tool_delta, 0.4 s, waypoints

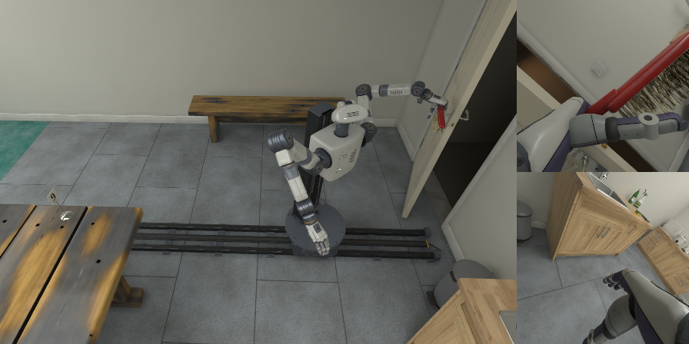R 282 1352 861, 0 100 0, 61 0 -79, 96, tips 15 -12 123, 21 106 124, 4 106 125, -13 107 122, -28 104 102. L 1113 1135 1627, 43 89 -16, -79 45 41, 28, tips 113 7 64, 18 -35 72, 4 -36 68, -7 -33 64, -20 -31 62. Base. Camera 1523, -1 71 71, 100 1 0

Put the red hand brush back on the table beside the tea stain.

R499499500 L502500497500500500499t500500500i501501501m501501501r500499498l500499498 B424408361
